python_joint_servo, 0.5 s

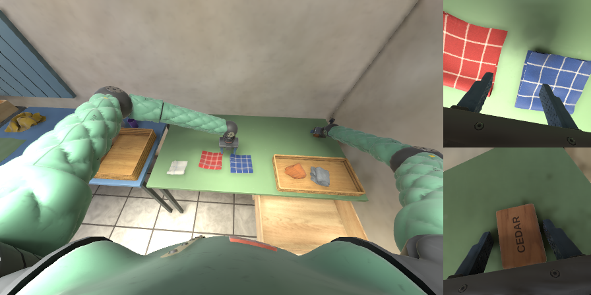R joints 55 50 -87 46 67 -19 31, 935 -750 817, 62 -18 -76, -28 -96 0, 74. L joints 78 19 -114 95 75 -63 80, 694 -45 897, 0 0 -100, -3 -100 0, 69. Torso joints 915. Base. Head 0 52. Camera 143 -6 1666, 61 0 -80, 0 -100 0
right.servo_j([0.967, 0.879, -1.520, 0.807, 1.174, -0.326, 0.539])
right.gripper.move(0.074)
left.servo_j([1.367, 0.338, -1.995, 1.650, 1.301, -1.102, 1.395])
left.gripper.move(0.069)
torso.move(0.915)
base.move(0.000, 0.000, 0.000)
head.move(0.001, 0.908)

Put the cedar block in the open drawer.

right.servo_j([0.967, 0.878, -1.519, 0.804, 1.186, -0.327, 0.527])
right.gripper.move(0.042)
head.move(0.003, 0.908)
